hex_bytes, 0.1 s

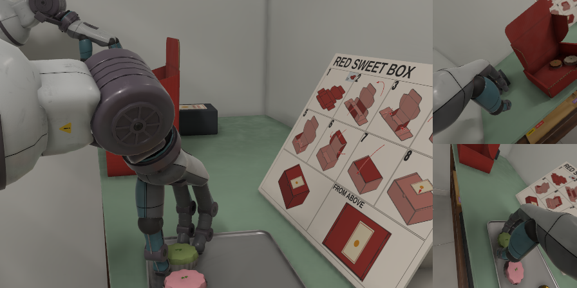R -54 293 567, 1 100 1, 46 -2 89, 46, tips 21 25 153, 30 90 154, 6 92 155. L -304 145 1291, 17 99 1, -99 17 -3, 24, tips 21 -36 153, 30 -80 154, 5 -80 154. Base. Camera 318, 0 25 97, 100 0 0

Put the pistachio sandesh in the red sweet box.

8007FF797800800800BE2800800800800800800800800800800800800800800800CC3800800800800800800800800800800800800
